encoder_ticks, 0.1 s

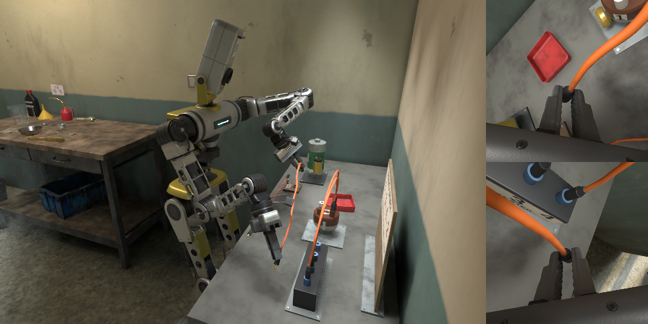R joints 24 -2 10 107 -17 -96 -70, 522 -324 146, 51 -28 -81, 63 -51 58, 13. L joints 103 34 -108 134 63 -99 62, 389 160 214, 50 31 -81, -45 -70 -55, 13. Torso joints 451. Base. Camera 830 -971 717, -50 78 -37, 84 54 -1
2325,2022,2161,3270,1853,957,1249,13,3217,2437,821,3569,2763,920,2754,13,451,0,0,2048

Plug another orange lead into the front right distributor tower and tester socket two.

2335,1992,2209,3274,1885,963,1297,0,3180,2409,841,3551,2693,958,2828,0,451,0,0,2048
